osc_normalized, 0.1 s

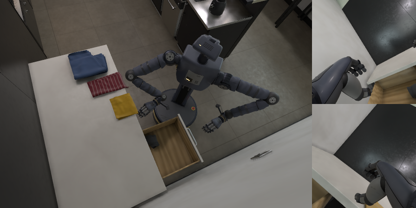R 484 -244 861, 71 -34 -62, 56 -26 79, 58, tips 15 10 124, 21 83 126, 4 84 125, -13 84 122, -26 84 111. L 401 230 941, 63 -48 -61, -55 29 -78, 45, tips 15 -17 124, 21 -77 125, 4 -77 125, -13 -77 122, -27 -79 109. Base. Camera 994 -86 2252, -42 -7 -90, -39 91 11

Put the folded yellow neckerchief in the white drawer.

[-0.078, -0.063, -0.041, -0.020, -0.049, -0.017, -0.18, 0.000, 0.000, 0.000, 0.000, 0.000, 0.000, 0.000, 0.000, 0.000, 0.000, -0.006, 0.000, 0.000, 0.000, 0.000, 0.000, 0.000, 0.000, 0.000, 0.000, 0.000, 0.06, 0.000, 0.000, 0.000, 0.000, 0.000, 0.000, 0.000, 0.000, 0.000, 0.000, 0.000, 0.000, 0.000, 0.000, 0.000, 0.000, 0.000, 0.000]
